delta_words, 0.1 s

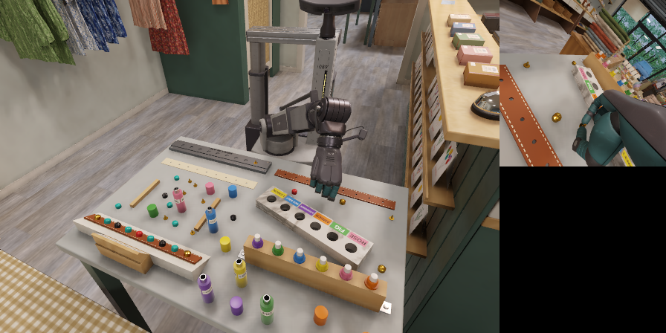R 184 557 561, -7 100 2, -15 1 -99, 0, tips 18 37 104, 19 57 103, 7 33 73, -8 28 67, -17 31 59. Base. Camera 581, -3 62 78, 100 5 0

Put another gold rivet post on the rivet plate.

R left 42 up 3 away 34 tipaway 1 cw 3 tipleft 2t500503497i501496498m500500500r500500499l501500500 B500500500
